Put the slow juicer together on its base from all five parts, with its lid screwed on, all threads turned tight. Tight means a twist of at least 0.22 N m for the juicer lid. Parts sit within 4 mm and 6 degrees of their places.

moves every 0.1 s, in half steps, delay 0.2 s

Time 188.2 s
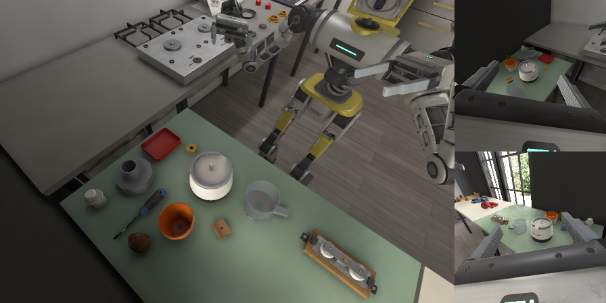C557 R513592414503507400401484496110e543652486 L589571347405529492502533594110e665614317

hold
R500494500 L500494500
R500482500e500482500 L500482500e500482500
R500466500e500464500 L500466500e500466500
R500452500e496454501 L500452500e499452498
R500450500e493454501 L500450500e497450497
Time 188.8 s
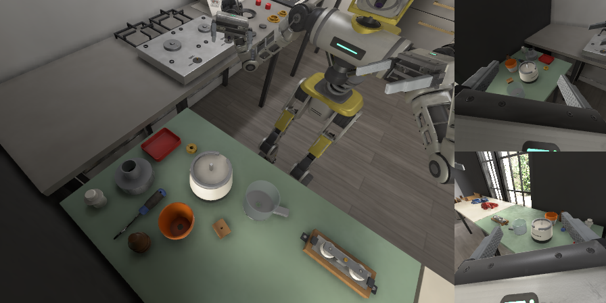C557 R513589414503507400401484496110e542650486 L588568347405529492502533594110e664612317

R500454500e496456501 L500454500e499454498
R500460500e500460500 L500458500e500458500
R500462500e502462499 L500462500e500462500
R500470500e509468498 L500472500e504472505
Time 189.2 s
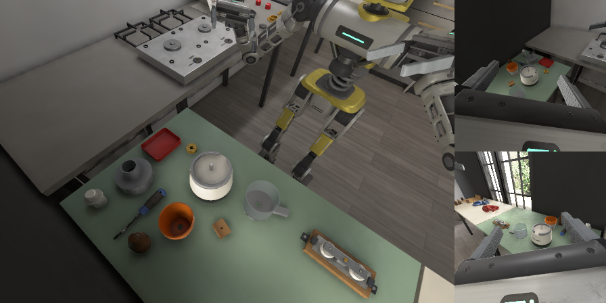C557 R513579414503507400401484496110e541640486 L589558347405529492503533594110e664602316

Re513480500 L500486500e505488506
hold
hold
hold
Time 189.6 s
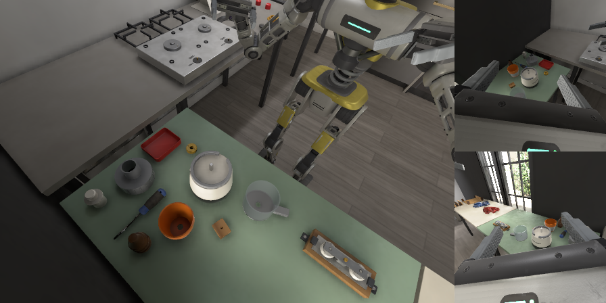C557 R513574414503507400401484496110e543633486 L589553347405529492502533594110e665596317

hold
B500500501
B500500511
B500500526
B500500536
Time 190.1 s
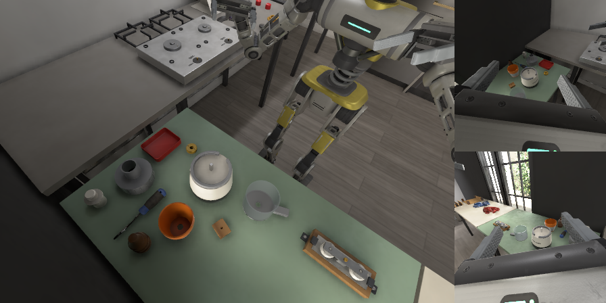C557 R513574414503507400401484496110e543633486 L589553347405529492502533594110e665596317

B500500532
B500500517
B506500504
L498500501 B517500499
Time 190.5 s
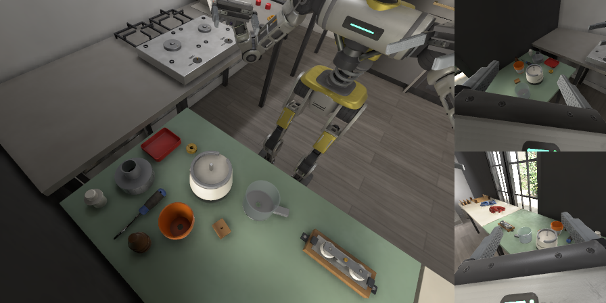C557 R516574404511507401402484488110e539633478 L597553343406529484494533594110e675596320

B530500499
B542500499
B551500499
B558500499
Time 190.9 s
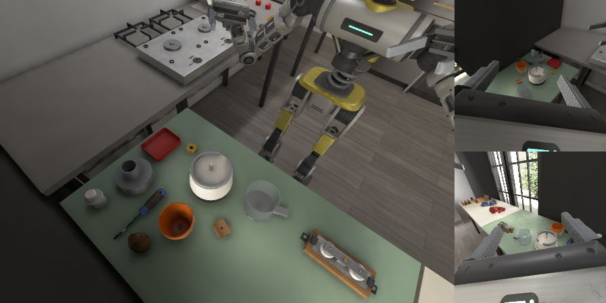C557 R512574399512507401402484487110e534633472 L593553339406529483493534594110e672596316

B562500499
B564500499
B563500500
B559500500
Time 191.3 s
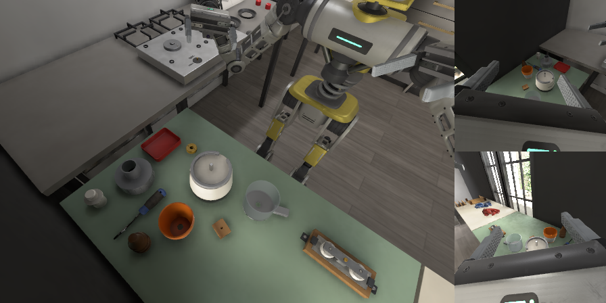C557 R496574380512507401402484487110e519633454 L577553320406529483494533594110e655596297

B552500499
B543500499
B532500500
B519500500
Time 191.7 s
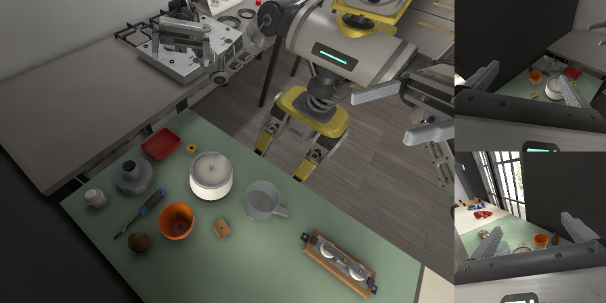C557 R479574361512507401402484487110e502633435 L560553300406529484494533594110e639596278

hold
hold
hold
hold
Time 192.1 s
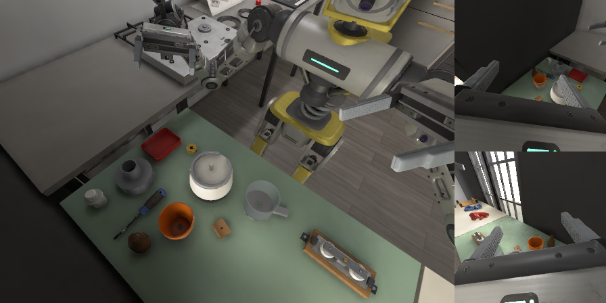C557 R472574353512507401402484487110e496633428 L553553293406529484494533594110e632596270

hold
hold
R498500501 L497502500500500500460
R493502504507508499500 L483510498502504496460
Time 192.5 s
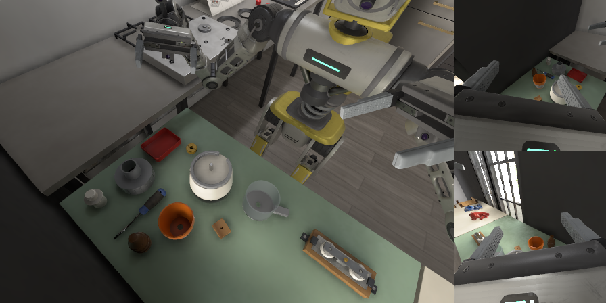C557 R473574354512507401402484488110e496633428 L554553294406529484494533594110e633596271

R484504508514516498500 L467522498502508493460
R474506516524528498500 L448544499505512491476
R467508523533538496500 L436566504508518485500
R462510526538544492500 L440586509509520482500
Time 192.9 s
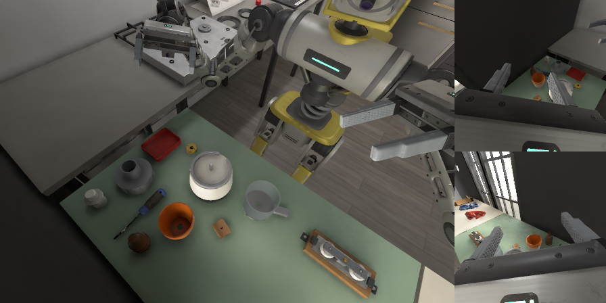C557 R471575355506512401401485492110e495632430 L550555293406532487498533594069e631597271

R459510529539546488500 L450598515506520482500
R459510532538548484500 L467606523506520482500
R460510533537548479500 L481606527505520481500
R461510535535548476500 L493602529503522479500
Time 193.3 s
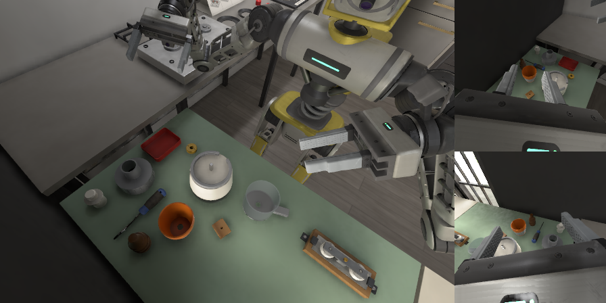C557 R464577360478538410402489519110e486620441 L538573295410543502515527595046e626606274

R464508535534546475500 L503600531504526476500e515532521
R469508531529544473500 L511602532504528473500e515528521
R473506530525540474500 L517604536503528472500
R479504525517530480500 L522606536501526473500
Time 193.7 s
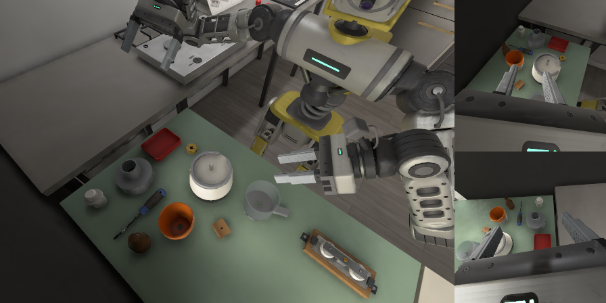C557 R455579368459565436414496550110e477598450 L536595302420557518534520592046e630614279

R487502516510520487500 L526608538500526474500
R495500507505510493500 L530608540498524476500
R498500501 L534606537498522478500
L535598536496520480500
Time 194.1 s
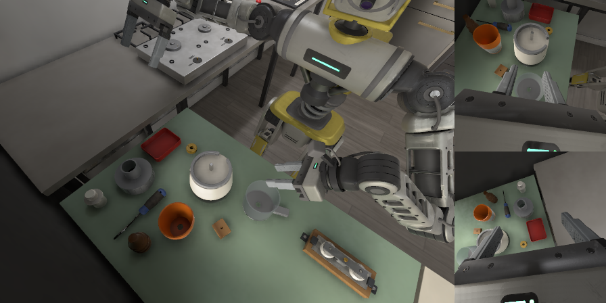C557 R451580373458579456427500569110e477578456 L540618309437571533555510583046e634619283

L532590533497520481500
L526568525497514487500
L517546517498508491500
L509522508498504494500
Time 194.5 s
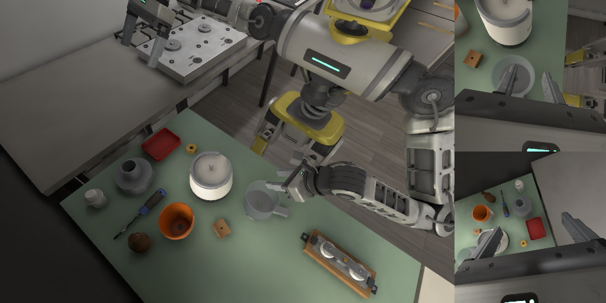C557 R450580373458580457428500570110e477576457 L547640317455580540569502573046e639622287

L503506503500502497500
hold
hold
L497514500
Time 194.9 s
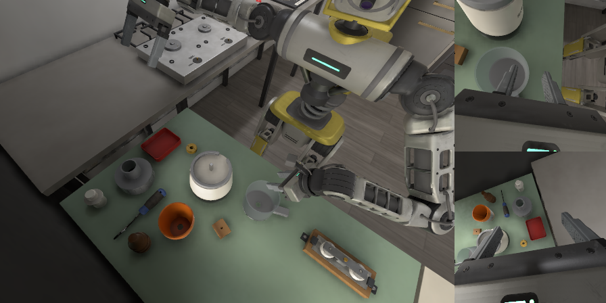C557 R450580373458580457428500570110e477576457 L550646320460582541572500570046e640623289

L497530500
L498536501
L498534501
L498532501
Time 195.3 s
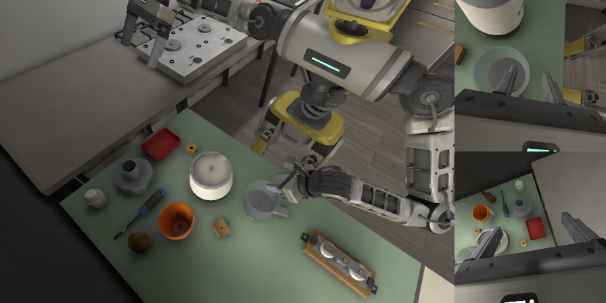C557 R450580373458580457428500570110e477576457 L549649320460582541572500570046e640624290

L498530501e504512515
L500528500
L500522500498500501460
L500514500500500500460
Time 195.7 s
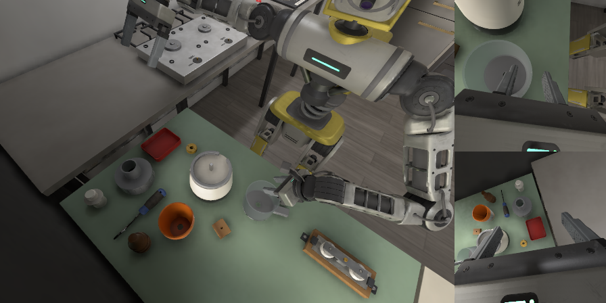C557 R450580373458580457428500570110e477576457 L549656320460582541572500570046e641626292

L500506500500500500460
L500500500500500500487
hold
hold
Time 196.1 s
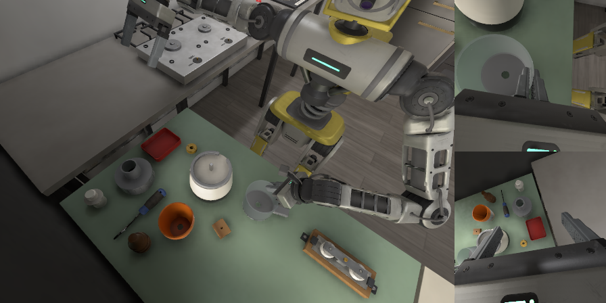C557 R450580373458580457428500570110e477576457 L549659320460582541572500570006e642627293

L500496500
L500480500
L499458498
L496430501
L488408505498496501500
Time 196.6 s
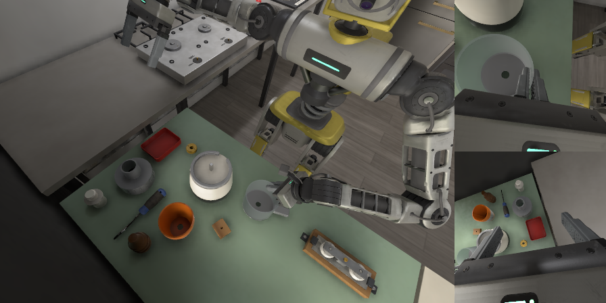C557 R450580373458580457428500570110e477576457 L549658320460582541572500570006e642626293

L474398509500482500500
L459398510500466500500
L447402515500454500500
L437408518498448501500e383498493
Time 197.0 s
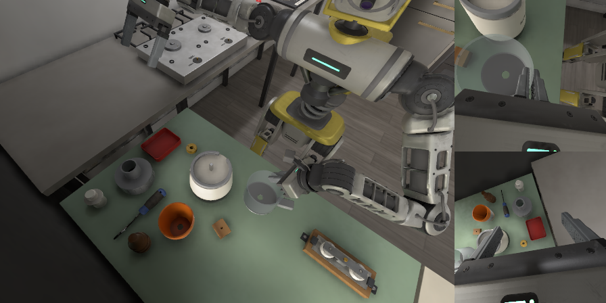C557 R450580373458580457428500570110e477576457 L546640321458582539567500574006e634624288

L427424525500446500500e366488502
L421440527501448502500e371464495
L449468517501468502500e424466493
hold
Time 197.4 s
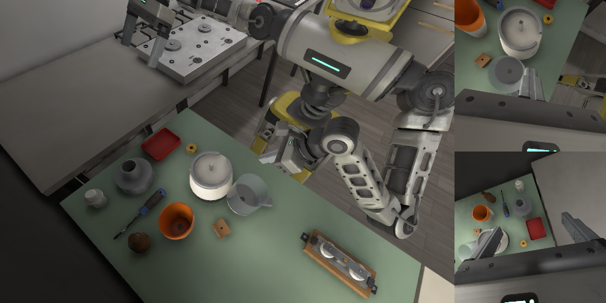C557 R451580373458580457428500570110e477576457 L533621325447582520537501593000e610622286

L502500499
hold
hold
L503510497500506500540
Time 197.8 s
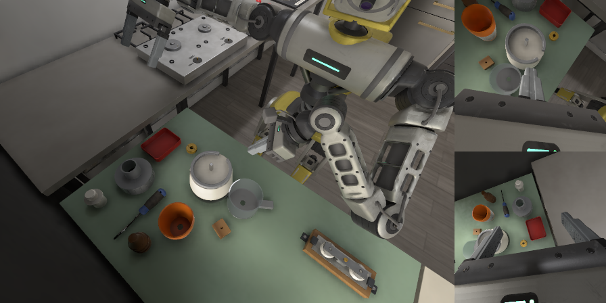C557 R451580373458580457428500570110e477576457 L527616327444582513523500597000e600618285

L506522495500512500540
L511536491500518500540
L515548490500526500512
L518558487500532500500
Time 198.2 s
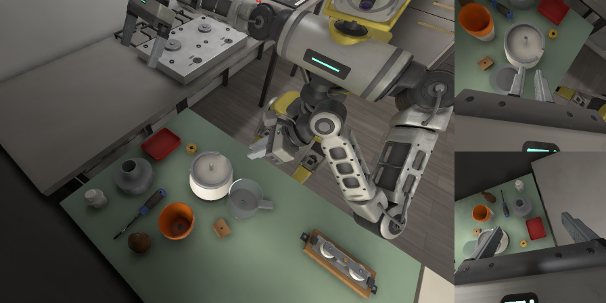C557 R450580373458580457428500570110e477576457 L527619326445582515527500596034e603619285

L520562486500534500500
L520564486500534500500
L520562486500534500500
L520558486500532500500
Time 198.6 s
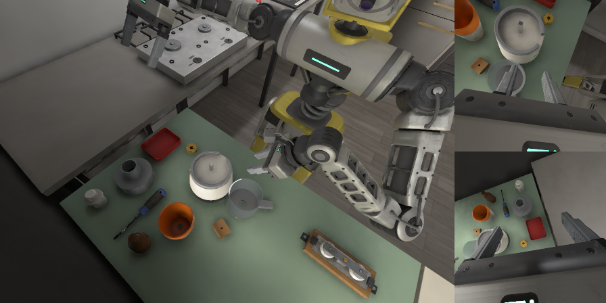C557 R450580373458580457428500570110e477576457 L531630324449582527548500588046e616622284

L518552487500528500500
L514540491500522500500
L509526495500514500500
hold
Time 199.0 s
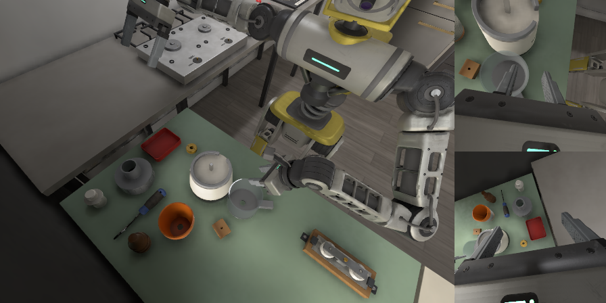C557 R450580373458580457428500570110e477576457 L535643321457582538567500574046e625622285

L502504499500502500500
L500500500
hold
L500502500
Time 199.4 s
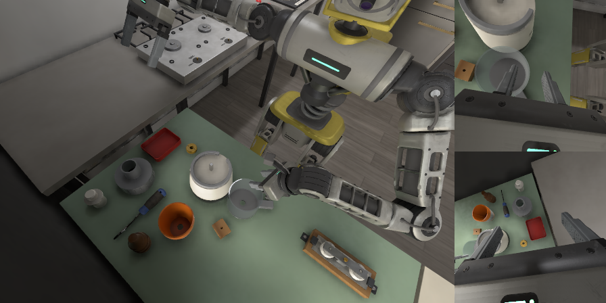C557 R450580373458580457428500570110e477576457 L536646320460582541572500570046e626622285

L497514503499500498500
L495526504
L497532505
L498534504
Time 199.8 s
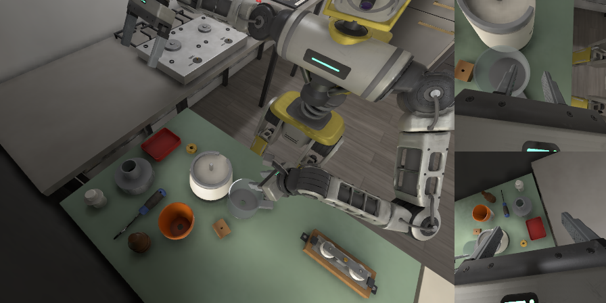C557 R450580373458580457428500570110e477576457 L536648321460582541572500570046e626623285

L498532501
L498530501
L498528501
L500524500
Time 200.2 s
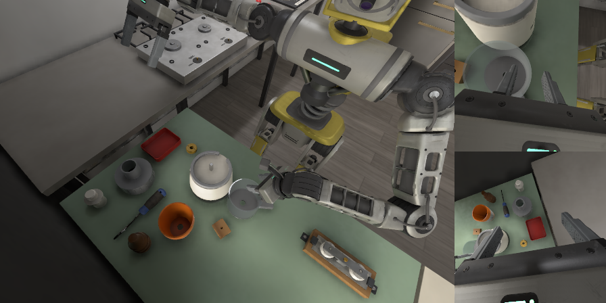C557 R450580373458580457428500570110e477576457 L535655321460582541572500570046e627625287

hold
L500504500
hold
L500500500500500500460
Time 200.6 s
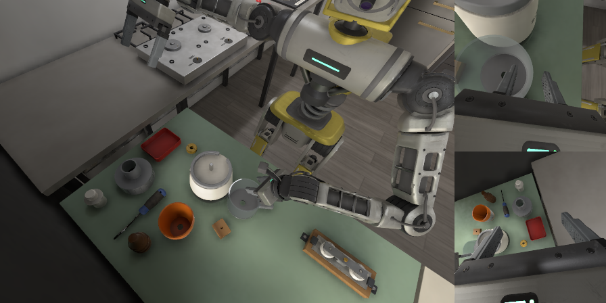C557 R450580373458580457428500570110e477576457 L535659321460582541572500570046e628626288

L500500500500500500460
L500500500500500500463
hold
hold
hold
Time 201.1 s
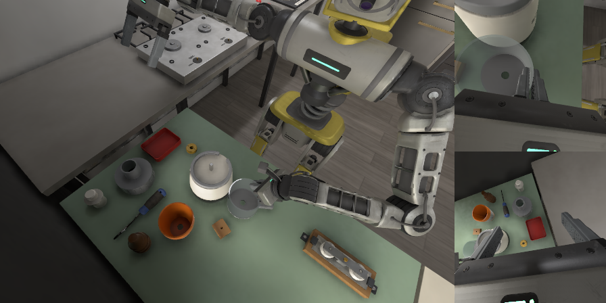C557 R450580373458580457428500570110e477576457 L535660321460582541572500570006e628626288

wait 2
L500482500
L500460500
L499430498
L499410498500498500500e479482481
L499398498500488500500
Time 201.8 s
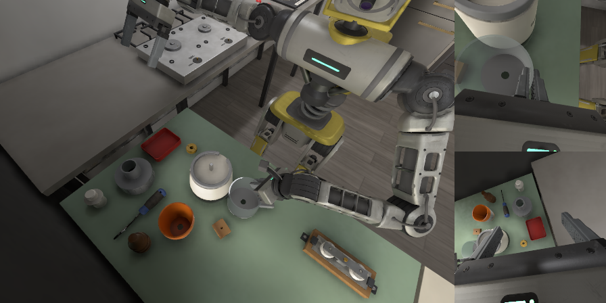C557 R450580373458580457428500570110e477576457 L535656321460582541572500570006e627625287

L497394500500478500500
L493394498500470503500
L487400500500464503500
L463420515500464500500
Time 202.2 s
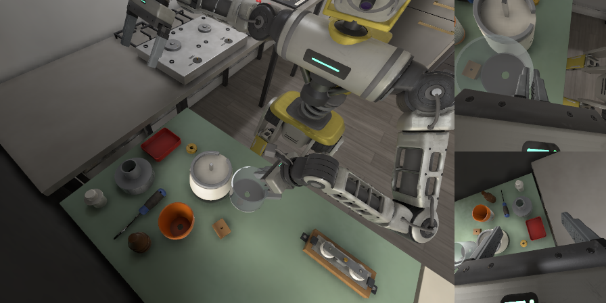C557 R450580373458580457428500570110e477576457 L535635321457582537565499576006e621620283

L441442529500464500500
L433468532500464500500
L439486530500464500500
L443498529501464502500
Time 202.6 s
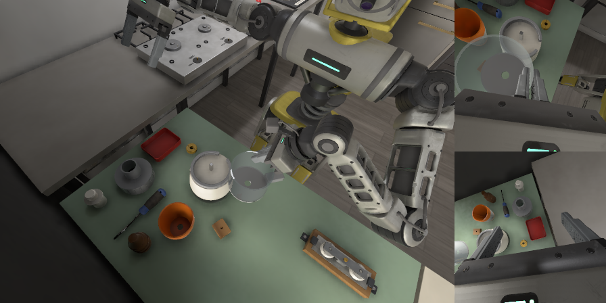C557 R450580373458580457428500570110e477576457 L528617324449582524543500590006e606615281

L441504529500462503500
L434508534498462501500
L431510536500464500500e424476534
L430512538500464500500e428456526
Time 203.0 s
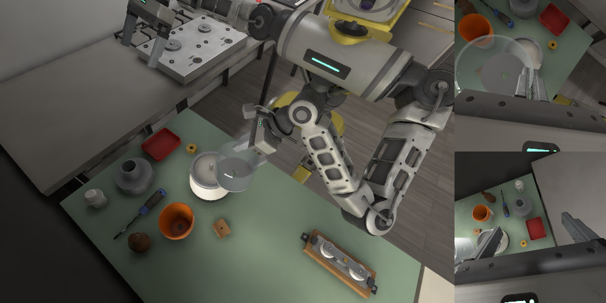C557 R451580373458580457428500570110e477576457 L515616330443582510517500599006e590613287

L433514535500468500500e434448524
L446514529500476500500e449456519
L463510518500484500500e466476518
L484504508500492500500e485492513
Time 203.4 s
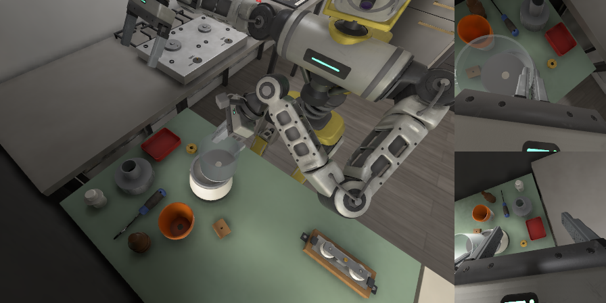C557 R450580373458580457428500570110e477576457 L500619339443582494490500600006e574606293

hold
L500500500
hold
L500500500
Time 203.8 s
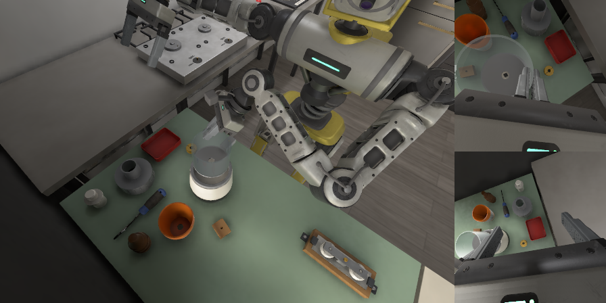C557 R450580373458580457428500570110e477576457 L495621341444582490483500598006e570603296

L502508499500502500500
L502518496500504500500
L500520497
L500520500
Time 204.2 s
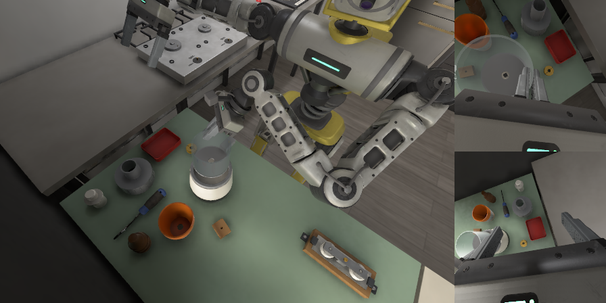C557 R450580373458580457428500570110e477576457 L495621341444582491483500599006e570603296

L501522502
L502526499
L502528499
L500526500
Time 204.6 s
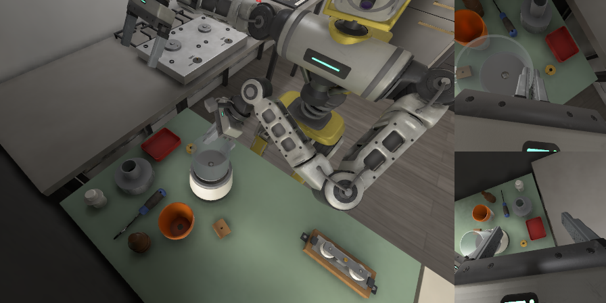C557 R450580373458580457428500570110e477576457 L495626341444582492485499599006e572605296

L500524500
L500522500
L501512502
L501504502
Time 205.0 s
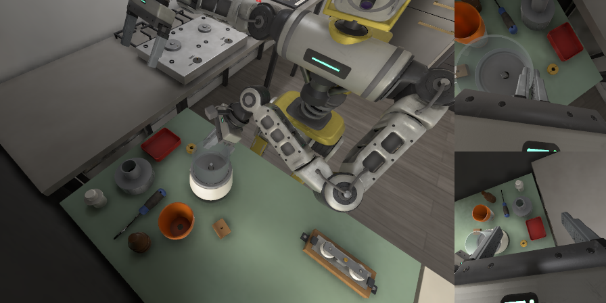C557 R450580373458580457428500570110e477576457 L495632341444582492484499599006e574608296

hold
L500504500500500500500
L500504500500500500526
hold
hold
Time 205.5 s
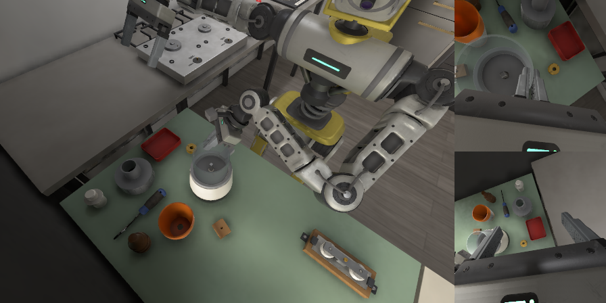C557 R451580373458580457428500570110e477576457 L495633341443582491484500599006e574608296

hold
L501496502
L503482500
L502464499500500500540
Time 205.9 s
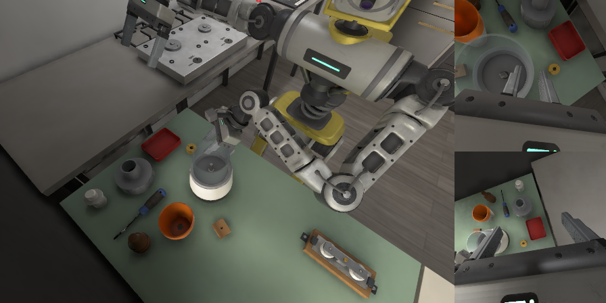C557 R450580373458580457428500570110e477576457 L495634341444582491484500599032e574609296

L499442490500502500540
L498428476498504501540
L488436448500510503540
L477454423500514503536
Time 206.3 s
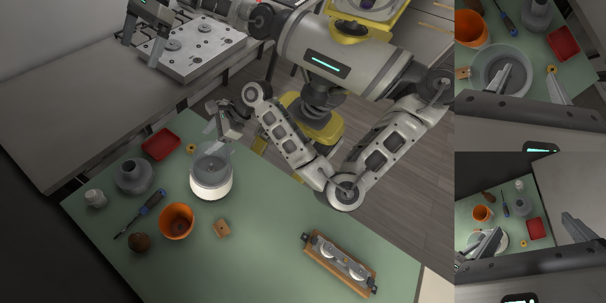C557 R450580373458580457428500570110e477576457 L495624339443582492485500599074e572605295

L472472407499516506500
L469482403499516506500
L469492403499516506500
L469504406499518506500
